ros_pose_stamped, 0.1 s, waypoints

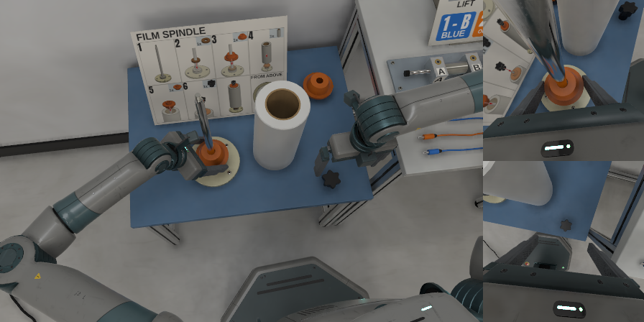R 431 -131 212, 0 0 -100, -1 -100 0, 128. L 580 186 65, 24 -52 -82, -91 -42 0, 95. Camera 180 165 1096, 33 -5 -94, -19 -98 -1
right_pose: {position: {x: 0.4312, y: -0.1310, z: 0.2118}, orientation: {x: 1.000, y: -0.005, z: -0.001, w: 0.002}}
right_gripper: {position: 0.1280}
left_pose: {position: {x: 0.5800, y: 0.1855, z: 0.0645}, orientation: {x: 0.803, y: -0.515, z: 0.252, w: 0.162}}
left_gripper: {position: 0.0955}

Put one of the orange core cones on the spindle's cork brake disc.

right_pose: {position: {x: 0.4312, y: -0.1309, z: 0.2116}, orientation: {x: 1.000, y: 0.000, z: -0.001, w: 0.000}}
left_pose: {position: {x: 0.5796, y: 0.1852, z: 0.0635}, orientation: {x: 0.803, y: -0.515, z: 0.253, w: 0.164}}
left_gripper: {position: 0.1215}
